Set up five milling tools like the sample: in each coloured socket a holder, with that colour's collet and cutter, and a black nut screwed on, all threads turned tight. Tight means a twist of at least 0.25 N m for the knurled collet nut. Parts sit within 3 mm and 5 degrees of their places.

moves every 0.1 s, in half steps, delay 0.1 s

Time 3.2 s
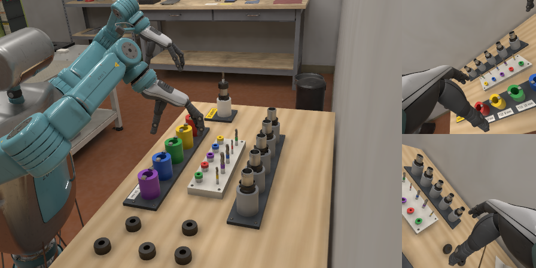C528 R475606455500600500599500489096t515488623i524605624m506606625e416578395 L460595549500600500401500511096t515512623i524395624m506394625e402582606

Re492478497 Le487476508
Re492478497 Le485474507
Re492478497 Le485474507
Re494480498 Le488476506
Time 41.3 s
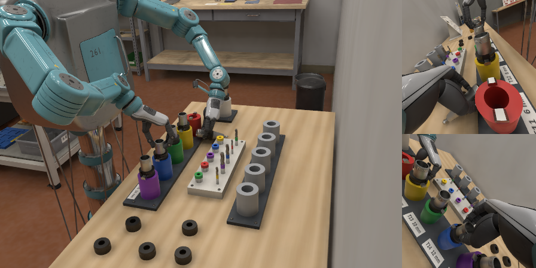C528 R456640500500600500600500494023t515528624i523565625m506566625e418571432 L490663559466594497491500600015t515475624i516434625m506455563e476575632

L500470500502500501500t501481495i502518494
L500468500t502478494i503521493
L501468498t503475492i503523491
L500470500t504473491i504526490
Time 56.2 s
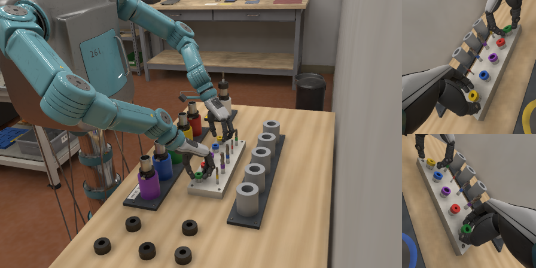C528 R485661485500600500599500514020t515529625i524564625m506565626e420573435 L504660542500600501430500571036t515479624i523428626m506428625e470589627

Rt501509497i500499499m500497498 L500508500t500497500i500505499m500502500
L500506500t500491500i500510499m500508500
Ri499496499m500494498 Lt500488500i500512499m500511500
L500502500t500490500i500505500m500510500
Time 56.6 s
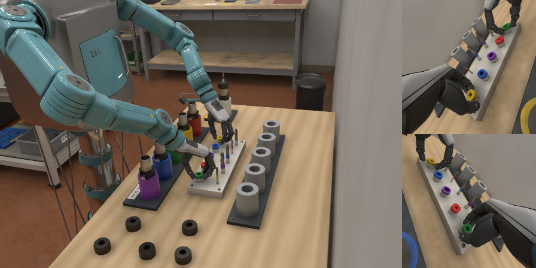C528 R485661485500600500599500514019t516531624i524564625m506565625e420573435 L504661542500600500430500571019t515471625i524437625m506436625e470589626

Rt500508498 Lt500499500i500498500m500505500
Lt500497498i500501499m500500499
Lt501493498i500504499m500502498
Lt500494498i500503499m500501498
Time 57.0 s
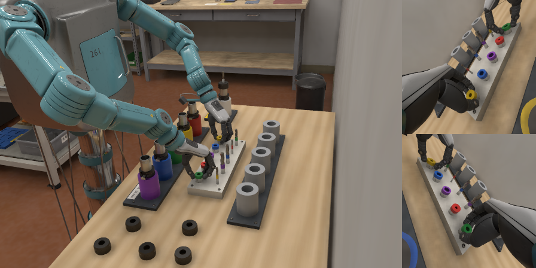C528 R485661485500600500599500514019t516531624i523564625m506565625e420573435 L504662542500600500430500571019t515470624i524437625m506436625e470589626

Li499503500m500503499
R500498500 Lt500494499
R499482502 Li499504499m500504499
R498462506e504472491
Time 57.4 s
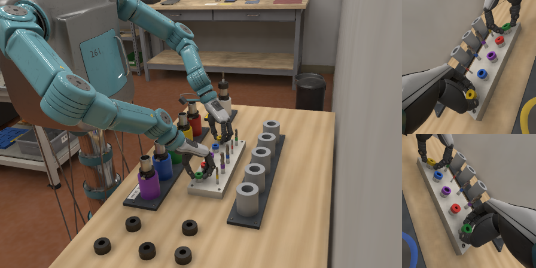C528 R485660485500600500599500514019t516531624i523564625m506565625e420572435 L504662542500600500430500571019t515470624i523437626m506436625e470589626

R487440525500496500500e505464489
R474428548500494500500e507464490
R463426567500492500500e511472498 L500500500
R458426578500492500500e520476506
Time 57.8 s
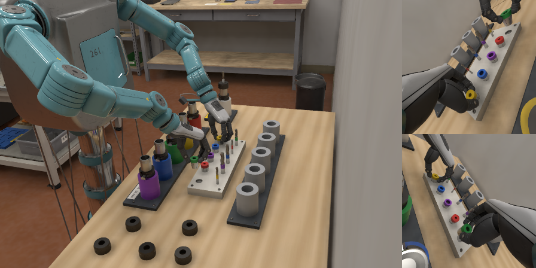C528 R479644496501600500598499519019t516531624i523564625m506565625e422565433 L504662542500600501430500571019t515471624i523437625m507436625e470589626

R456426584500492500500e527478514
R456430584499492502500e533480523
R456436584501492503500e537484531
R456444581502492501500e540488537
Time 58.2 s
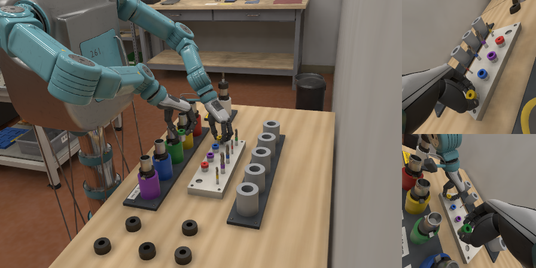C528 R470629514500600500597499524019t516531624i523564625m506565625e428561438 L504662542500600500430500571019t515471624i523437625m507436625e470589626

R462470569500492500500
R473494552500494500500
R484506533
R490506518500498500500
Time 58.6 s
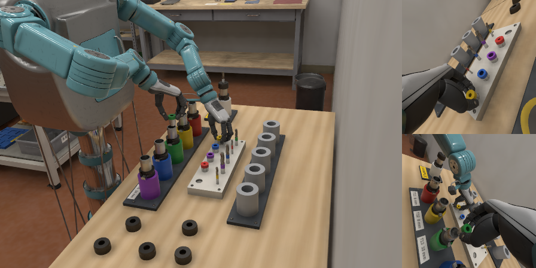C528 R464628523501600500596499527019t516531624i523564625m506565625e434563445 L504662542500600500430500571019t515471624i523437625m507436625e470589626

R495504507500498500500
hold
hold
hold
R499508497
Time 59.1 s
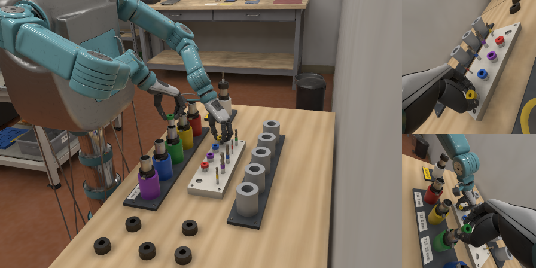C528 R464628524501600500596499528019t516531624i523564625m506565625e434563445 L504662542500600500430500571019t515471624i523437625m507436625e470589626

R499516497
R499524497
R500526500
R500522500
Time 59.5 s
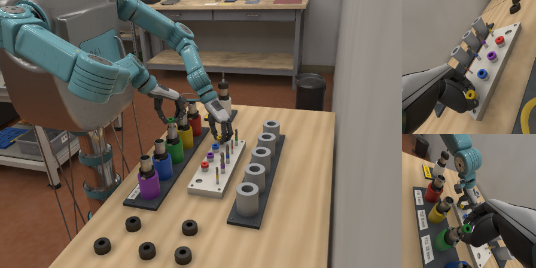C528 R464633523500600500596500528019t516531624i523564625m506565625e433566445 L504662542500600500430500571019t515471624i523437625m507436625e470589626

R500514500
R500508500
hold
hold
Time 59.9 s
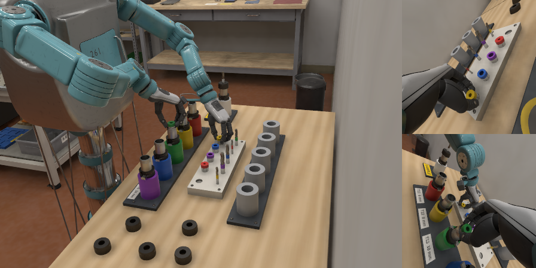C528 R464635524501600500596499528019t516531624i523564625m506565624e433568445 L504661542500600500430500571019t515471624i523437625m507436625e470589626

Rt500504499i500499500m500498499 Lt501493498
Rt500501500i500501500m500500501
Rt500499500m500501500
Rt500499500i500502500m500502500
R500502500t500498500i500502500m500503500
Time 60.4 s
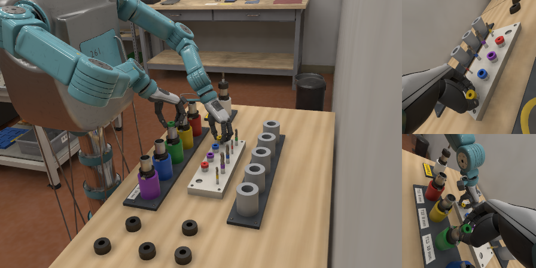C528 R464635524501600500596499528022t516529624i523566625m506566625e433568445 L504662542500600500430500571018t515470624i523437625m507436625e470590626

Rt500498500i500503500m500503500
Ri500501500m500502500
Rt500497500i500501500
Rt500497500i500501500m500501500
hold
R500490500t500496500i500504500m500503500 L500492500
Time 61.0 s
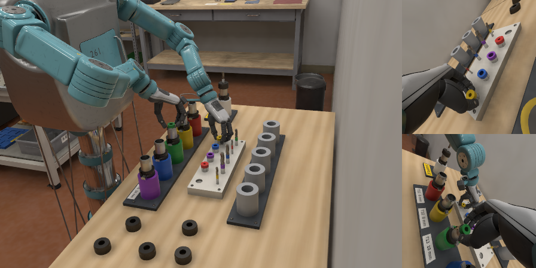C528 R464635524501600500596499528029t515525624i523568625m506569625e433568445 L504662542500600500430500571018t515470624i523437625m507436625e470590626

R503474499e507478500 L500476500
R516464494500502500500t500497500 L492456502500502500500
R537466489500506500500 L476436503500504500500
R549480483500506500500 L458424508500506500500e507468532
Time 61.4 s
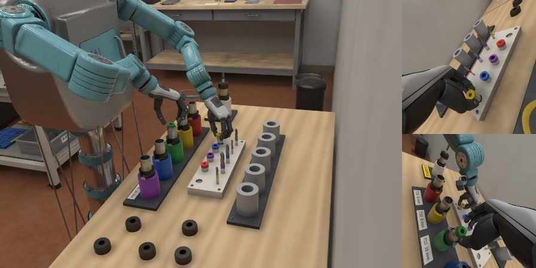C528 R468629522501600500597499526035t515522624i523572625m506572625e434563445 L502653542500600501431500572018t515470624i523437625m507436625e471586629

R551498482500506500500 L444418510499508502500t501492498m499504498e505466535
R551522482500506500500 L436420512499508502500t501491497i500504499m499505498e503470534
R553546483500508500500 L430422513500508500500t501490497
R558566479500508500500 L428428513502508501500
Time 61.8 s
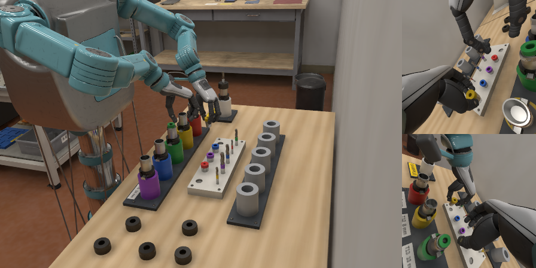C528 R479633519500600500598500522036t515522624i523572625m506572625e434563446 L489636545501600500435501576018t515470624i524437625m506437625e471580637

R565578477498508499500e505534525 L425440514502510501500t501491498i499505499
R565586477498508499500e506538531 L433464512502508501500
R560588481501508498500e505544535 L445488508499506502500
R544580486501506498500e500542532 L462504505499506502500
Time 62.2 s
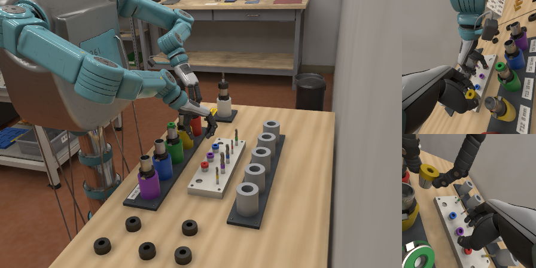C528 R491648515500600499599500516036t515522624i523572625m506572625e435571452 L476628547501600500439500579017t515470624i524437625m506437625e470579640

R522564493e497536525 L478506504
R507546497t500506501i500496501m500496501 L489504502
R501528498t500511501i500491501m500490501 L494502501502500501500
R500512500t500512500i500489500m500489500
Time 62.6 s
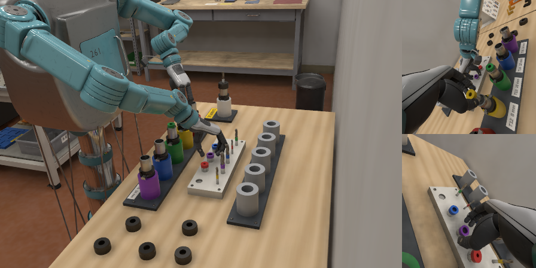C528 R495661513500600500599500515028t515526625i524569626m506568626e435577456 L472629548500600500441500580017t515470624i524437625m506437625e470580640

R500504500t500504499i500498499m500498499
Rt500506498i500499499m500499499
Rt501510497i500498499m500497498
Rt501510497
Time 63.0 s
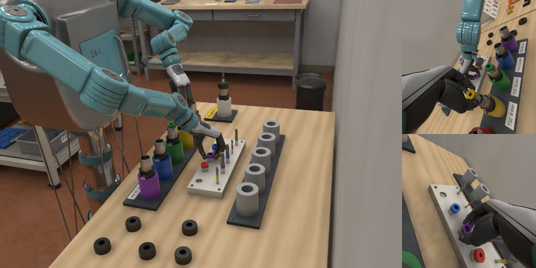C528 R495661513501600500599499515021t515530624i524565625m507565625e435578456 L472629548500600500441500580017t515470624i524437625m506437625e470580640

Rt500507499
hold
R502492501 L500502500
R500478500t500507498 L499510502
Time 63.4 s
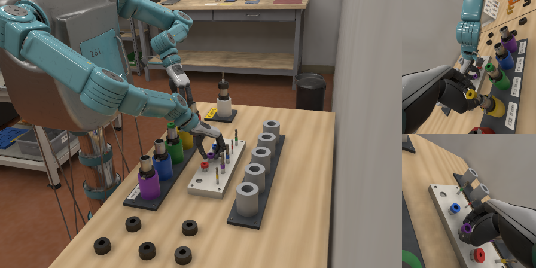C528 R495661513501600500599500515020t515530625i524565625m507565625e435577456 L472629548500600500441500580017t515470624i524437625m506437625e470580640

R490458493500498500500 L498518503
R475444480500496500500 L499524502
R455440464500492500500e478454436 L500522500
R438444452500488500500t501507498i499496499e465450424 L498516499
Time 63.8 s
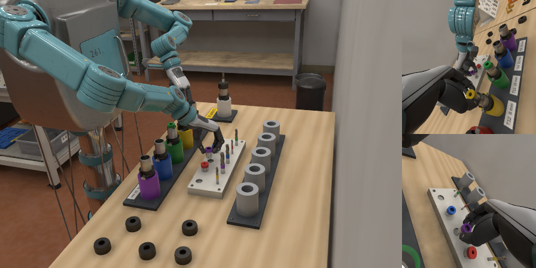C528 R490650509501600500598499517019t515531624i524565625m507565625e432571447 L472633548500600500441499581017t515470624i524437626m506437625e468581640

R428448445499486502500t501508498m500496499 L500510500t500492498i499506498m501504499
R425450443501486503500t502509497i499495499m499495498
R425452443501486503500
R425452443500486500500t501510497m500494498e428450433
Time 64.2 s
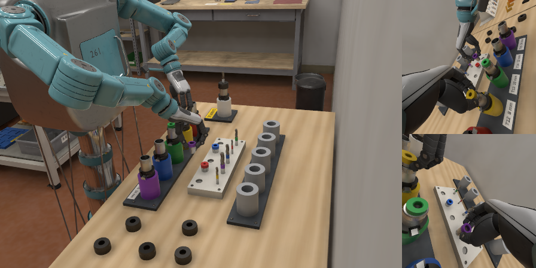C528 R475639497501600500596499527019t516531624i524565625m506564625e420562431 L472635548500600500441500581018t515470624i524438625m506437625e468582640

R423452442500486500500
R423452442501484503500
R425458443501484503500
R430468446499486502500
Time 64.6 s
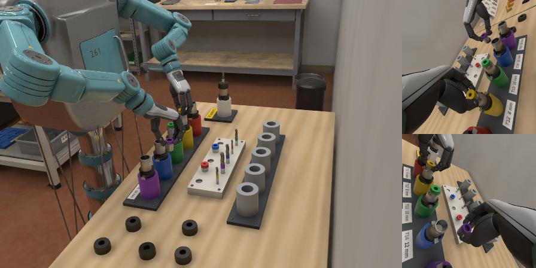C528 R461630487501600500593499536018t515531624i524565625m507564625e401551418 L472635548500600500441500581018t515470624i524438625m507437625e468582640

R439484455499490502500
R454500465499492502500
R470508477501494503500
R485508487
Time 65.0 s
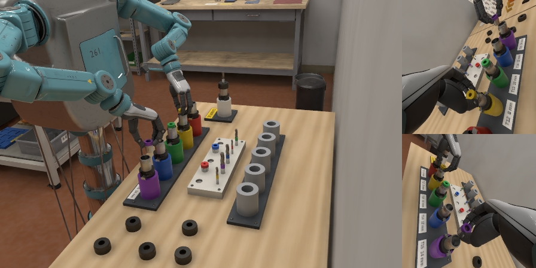C528 R449628478501600500590499543018t515531624i524565625m507564625e387549414 L472635548500600500441500580018t515470624i524438625m507437625e468582640

R493506493500498500500e486508500
hold
R498500499
hold
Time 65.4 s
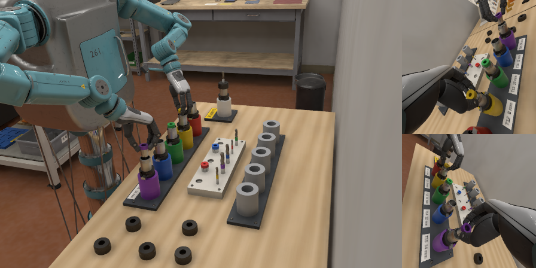C528 R448629477501600500590499544018t515531624i524565625m507564625e385549414 L472635548500600500441500581018t515470624i524438625m507437625e468582640

hold
R499508497 Lt501495499i499503499m500502499
R499516497 L500498500t500499500i500501500m500501500
R499522497 L500484500t500501500i500499500m500499500
R500524500 L501470496t500502500i500498500m500498500
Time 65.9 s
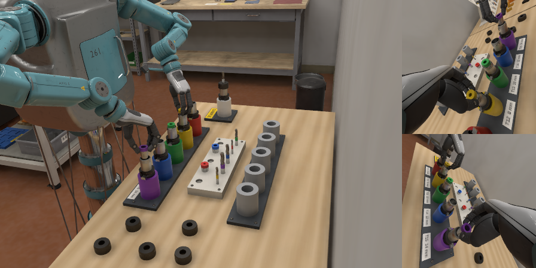C528 R448631476501600500590499544018t515531624i524565625m507564625e385551414 L472634548500600500441499580019t515471624i524437625m507437625e468582640

R500520500 L509464477500498500500t500502500i500497500m500497500
R500514500 L516470453500496500500t500502500i500496500m500497500
R501508498 L525492429500494500500t500506500i500493500m500493500e530512426
L533516414500494500500
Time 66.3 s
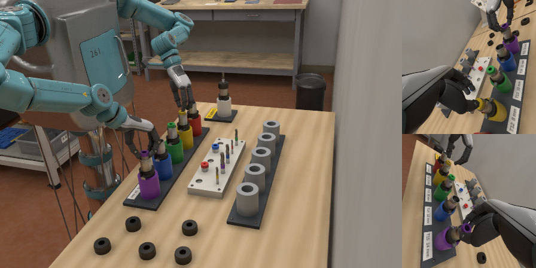C528 R448635476501600500590499544018t515531624i524565625m507564625e386553414 L475628539500600500439500579027t515474624i524432625m507432625e473582631

L534538409500492500500i500496500
L533550411498492499500
Rt501509498i499494498m500495499 L532554412498494499500
L531556414498494499500
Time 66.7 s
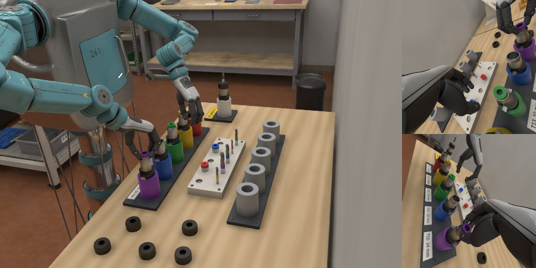C528 R448635476501600500590499544018t515531624i524565625m507564625e386552414 L481636522499600500435499576035t515478624i524428625m507428625e475588612

L531558414498492499500
L529560416498492499500e486516412
L525564429
L519566448499496497500
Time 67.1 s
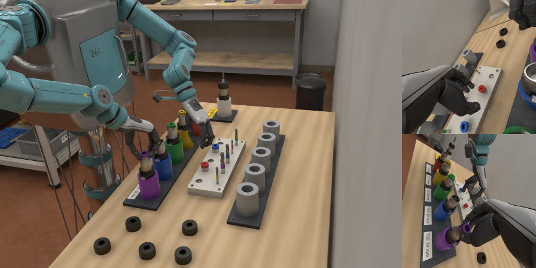C528 R448635476501600500590499544019t515530624i524564625m507564625e386552414 L489650503499600500431499572035t515478624i524428625m507428625e472592594

L509560472
L504550491t500496500i500503500m500502500
L500534500t500490500i500508500m500508500
L499520502t500488500i500512500m500512500
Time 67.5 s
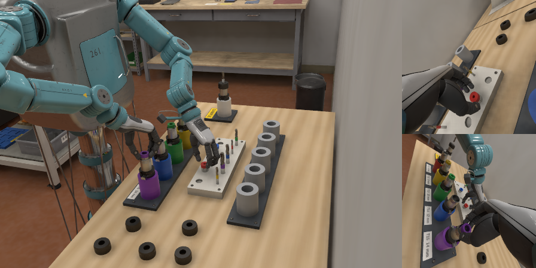C528 R448635476501600500590499544019t515530624i524564625m507564625e386552414 L490660499500600500430500571032t515477624i524430625m507429625e468595588

L500508500t501498500i499501500m500501500
Lt501496498i499501499m500500499
Lt501491497i499501499m499501498
Li499504499m499504499
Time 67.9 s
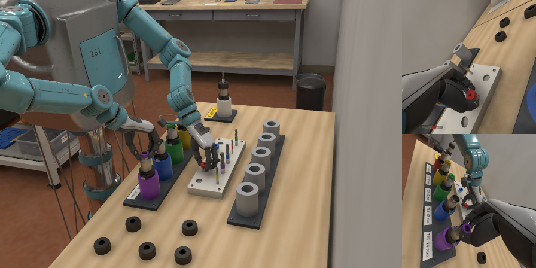C528 R448635476501600500590499544019t515530624i524564625m507563625e386552414 L490661499500600500430500572021t515470624i524435625m507434625e467596588

Lt500495499i500503499m500502499
hold
Rt501508498i499497499m499497499 L500498500
Rt500503500i500499500m500499500 L500484500m500502500
